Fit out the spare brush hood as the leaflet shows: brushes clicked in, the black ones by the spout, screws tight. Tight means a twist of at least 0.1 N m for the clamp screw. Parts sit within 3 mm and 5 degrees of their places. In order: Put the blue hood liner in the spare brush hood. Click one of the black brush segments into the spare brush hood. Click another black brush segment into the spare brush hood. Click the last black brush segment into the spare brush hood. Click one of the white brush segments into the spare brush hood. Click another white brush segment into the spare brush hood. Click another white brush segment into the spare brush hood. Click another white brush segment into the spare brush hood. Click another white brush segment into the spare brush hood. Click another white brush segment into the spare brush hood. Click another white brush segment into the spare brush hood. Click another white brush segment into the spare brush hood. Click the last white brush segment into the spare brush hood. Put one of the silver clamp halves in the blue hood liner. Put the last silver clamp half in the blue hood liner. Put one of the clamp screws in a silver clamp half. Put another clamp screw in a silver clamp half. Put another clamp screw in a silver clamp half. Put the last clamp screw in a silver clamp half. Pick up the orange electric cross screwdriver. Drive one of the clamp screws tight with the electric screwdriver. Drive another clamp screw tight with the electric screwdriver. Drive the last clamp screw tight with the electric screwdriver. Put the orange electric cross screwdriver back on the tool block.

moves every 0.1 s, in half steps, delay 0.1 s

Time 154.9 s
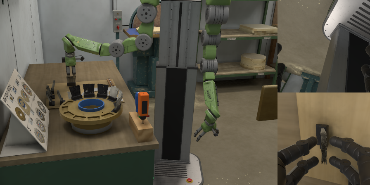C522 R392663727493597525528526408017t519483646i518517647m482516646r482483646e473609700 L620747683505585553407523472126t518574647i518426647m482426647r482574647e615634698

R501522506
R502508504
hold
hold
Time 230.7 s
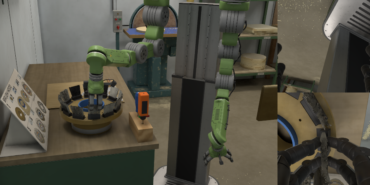C522 R455644560492598517521519404002t518492646i518509646m482509645r482492645e502594613 L620747609523585548403523506126t518574647i518426647m482426647r482574647e621635625

R498516486516500497500
R500520491508500499500
R501526497
R502534499
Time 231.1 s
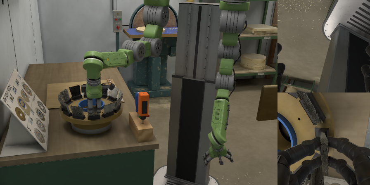C522 R455646558494596526521527406001t518492645i518509645m482509645r482492645e499590606 L620747609523585548403523506126t518574647i518426647m482426647r482574647e621635625

R502536499
R502536499
hold
hold
R502516499
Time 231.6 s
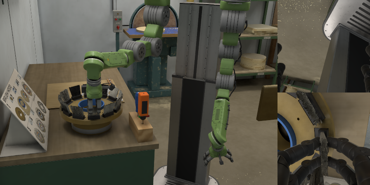C522 R455646558493596526521526406001t518491645i518508645m482509645r482491645e498591605 L620747609523585548403523506126t518574647i518426647m482426647r482574647e621635625

R502498499
R502496499
hold
hold
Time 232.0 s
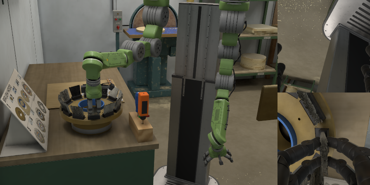C522 R454646558495596527521527406001t518491645i518509645m482509645r482491645e499590606 L620747609523585548403523506126t518574647i518426647m482426647r482574647e621635625

hold
Rt500522487i500468480m500468480r500531480
R501500497t500508497i500488495m500488495r500512495
Rt500499500i500500501m500500501r500500501
Rt500499500i500501500m500501500r500499500
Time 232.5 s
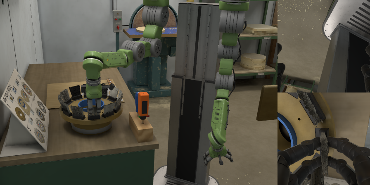C522 R454646558494596526521527406002t518491645i518509645m482509646r482491645e499590606 L620746609523585548403523506126t518574647i518426647m482426647r482574647e621635625

Rt500498499i500501499m500501499r500499499
Rt500498500i500501499m500501499r500498499
Rt500497499i500502499m500502499r500497499
Rt500498500i500502500r500497500
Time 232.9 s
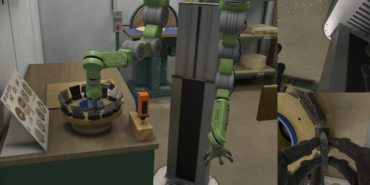C522 R454646558494596526521527406008t518488645i518512646m482513646r482489646e499590606 L620747609523585548403523506126t518574647i518426647m482426647r482574647e621635625

R503500497t500497500i500505500m500504500r500495500
R502494495t500494501i500507501m500506501r500493501
R501484493t500494501m500506501
R501470493t500495501m500505501r500495501
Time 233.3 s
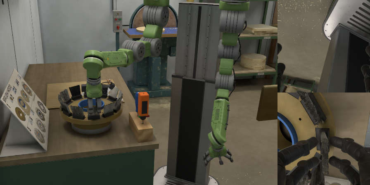C522 R455645558494596526521527406018t518483646i518518646m482517646r482483646e499590606 L620747609523585548403523506126t518574647i518426647m482426647r482574647e621635625

R499458498501494497500
R491448509500484496500i500501500
R482448523501472493500i500501500e493476523
R469460544501458488500e490486535 Le504500505
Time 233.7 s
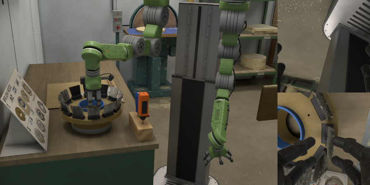C522 R453635559494597525529526408024t518480646i518520646m482520647r482480646e498584607 L620747609523585548403523506126t518574647i518426647m482426647r482574647e621635625

R457476561500444485500e488498547
R448492574498432481500e485506555
R441502579500426480500e482510554
R437508581501424482500e481512550
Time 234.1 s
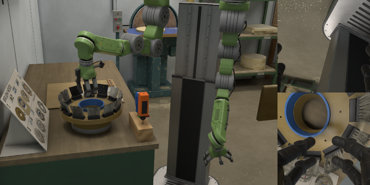C522 R444630573495598521568519429025t518480646i518521646m482521647r482479646e497583615 L620747609523585548403523506126t518574647i518426647m482426647r482574647e621635625

R437510579500422485500e479512547
R436508577497422484500e476510544
R436508577498422486500e474506540
R435508580499422487500e473506538
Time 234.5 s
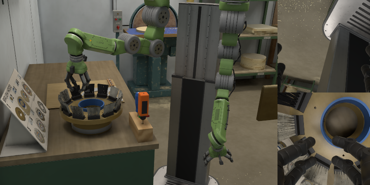C522 R430632591496599516597507478025t518480646i518521646m482521647r482479646e492585625 L620747609523585548403523506126t518574647i518426647m482426647r482574647e621635626

R437508581499422487500e471502539 Le503496501
R439508580497422488500t500499500e469504538
R442512581496422491500e471506539
R446520585496420491500
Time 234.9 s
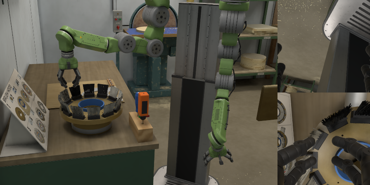C522 R416634608498599512594498534025t518479646i518521646m482521647r482479646e487585633 L620747609523585548403523506126t518574647i518426647m482426647r482574647e621635625

R450528588496420491500e472508541
R455542590497420493500e473518543 Le503496501
R461556594496422495500
R468568595496422495500e484528547
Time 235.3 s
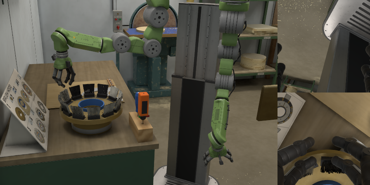C522 R406641628499600507559495581026t518479646i518521646m482521647r482479646e481587641 L620746609523585548403523506126t518574647i518426647m482426647r482574647e621635625

R478580598496422495500e484534549
R484580597495424498500e488534547 Le504498505
R490576590495428498500e492528545
R497566576496440500500e493532538 Le503496503
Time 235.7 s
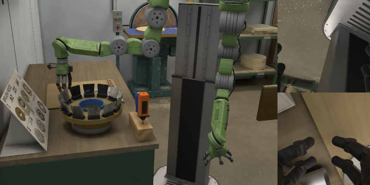C522 R400657649500600502506498600026t518479646i518521646m482521647r482479646e478593650 L620746609523585548403523506126t518574647i518426647m482426647r482574647e621635626

R501552556498454501500e493526529
R503532536498470501500e496514520
R504518518500482500500
R502508505
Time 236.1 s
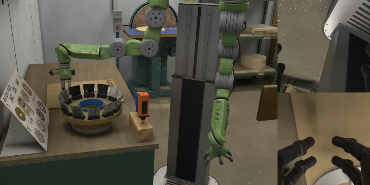C522 R400667660500600500476500597026t518479646i518521646m482521647r482479646e478598656 L620747609523585548403523506126t518574647i518426647m482426647r482574647e621635625

hold
hold
hold
B493502500
B480507500
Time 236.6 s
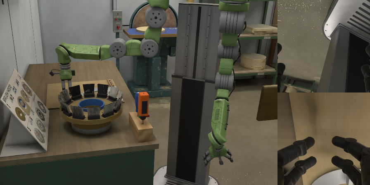C522 R400667661500600500474500597026t518479646i518521646m482521647r482479646e478598657 L620747609523585548403523506126t518574647i518426647m482426647r482574647e621635625

B466513500
B456517499
B451519499
B452518499
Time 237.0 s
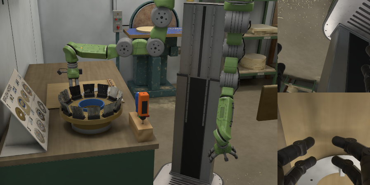C522 R412667671500600501475499597026t518479646i518521646m482521647r482479646e488598666 L631747620523585548403523506126t518574647i518426647m482426647r482574647e631635635

B461514499
R491508500500500500500 B475509500
R489508494
hold
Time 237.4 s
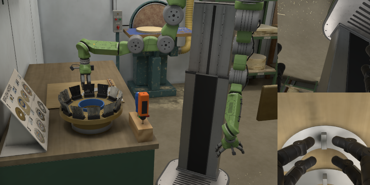C522 R424667685499600499475500597026t518479646i518521646m482521647r482479646e499598679 L644747632523585547403523506126t518574647i518426647m482426647r482574647e644635648

hold
hold
hold
hold
